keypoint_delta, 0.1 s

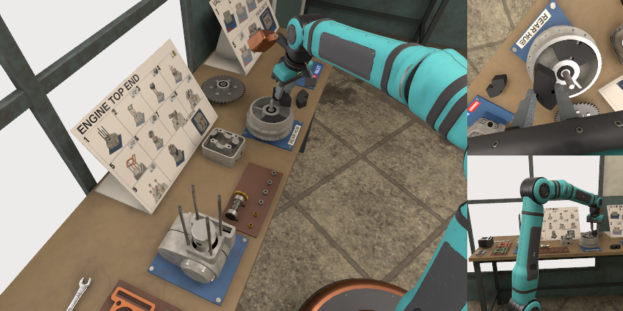R 160 620 775, -12 98 17, -81 0 -58, 31. Base. Camera 754, 1 77 64, 100 -1 0

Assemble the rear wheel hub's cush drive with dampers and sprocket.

R501509500474499482524499518 B500500500
